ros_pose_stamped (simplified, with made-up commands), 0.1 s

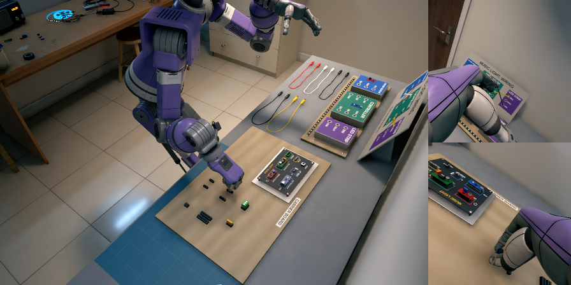R 333 -468 42, -2 8 -100, 93 -37 -5, 3, tips 17 32 125, 16 55 125, 7 45 63, -10 43 56. L 475 2 364, 34 -81 -48, -92 -38 0, 96, tips 15 12 123, 21 -106 124, 4 -106 125, -13 -107 122. Base. Camera 477 -1101 864, -21 69 -70, 96 26 -4
right_pose: {position: {x: 0.3330, y: -0.4680, z: 0.0422}, orientation: {x: -0.827, y: -0.560, z: -0.013, w: 0.041}}
right_gripper: {position: 0.0029}
right_thumb: {thumb_x: 0.0167, thumb_y: 0.0317, thumb_z: 0.1248}
right_index: {index_x: 0.0163, index_y: 0.0546, index_z: 0.1250}
right_middle: {middle_x: 0.0070, middle_y: 0.0447, middle_z: 0.0626}
right_ring: {ring_x: -0.0099, ring_y: 0.0434, ring_z: 0.0558}
left_pose: {position: {x: 0.4752, y: 0.0024, z: 0.3638}, orientation: {x: 0.716, y: -0.476, z: 0.424, w: 0.284}}
left_gripper: {position: 0.0960}
left_thumb: {thumb_x: 0.0150, thumb_y: 0.0120, thumb_z: 0.1231}
left_index: {index_x: 0.0211, index_y: -0.1056, index_z: 0.1242}
left_middle: {middle_x: 0.0040, middle_y: -0.1062, middle_z: 0.1253}
left_ring: {ring_x: -0.0126, ring_y: -0.1069, ring_z: 0.1215}
base: {forward: 0.0000, left: 0.0000, turn_left: 0.000}

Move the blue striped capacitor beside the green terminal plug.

right_pose: {position: {x: 0.3330, y: -0.4680, z: 0.0392}, orientation: {x: -0.827, y: -0.560, z: -0.013, w: 0.041}}
right_gripper: {position: 0.0000}
right_thumb: {thumb_x: 0.0182, thumb_y: 0.0496, thumb_z: 0.1189}
right_index: {index_x: 0.0193, index_y: 0.0373, index_z: 0.1177}
right_middle: {middle_x: 0.0069, middle_y: 0.0447, middle_z: 0.0627}
right_ring: {ring_x: -0.0099, ring_y: 0.0434, ring_z: 0.0559}
left_pose: {position: {x: 0.4751, y: 0.0024, z: 0.3640}, orientation: {x: 0.716, y: -0.476, z: 0.424, w: 0.284}}
